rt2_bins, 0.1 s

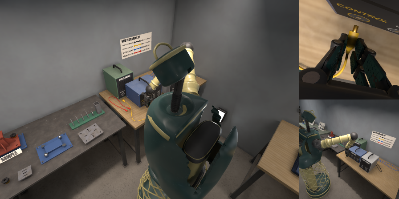R 586 -365 71, 17 -1 -98, -8 -100 0, 18. Base. Camera -215 487 1124, 51 -57 -64, -74 -68 1

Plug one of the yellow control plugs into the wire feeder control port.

0 130 128 129 128 128 128 254 128 128 128
